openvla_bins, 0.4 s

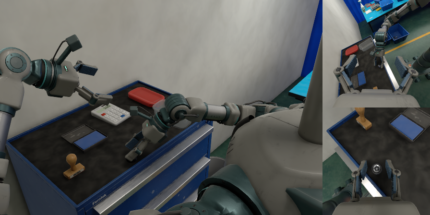R -102 142 975, -69 66 30, -10 -50 86, 50. L -146 -55 736, 70 10 70, 44 71 -55, 96. Base. Camera 1621, -1 -86 -51

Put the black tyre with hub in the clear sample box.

128 130 129 129 134 129 124 128 128 128 128 128 128 255 128 128 128
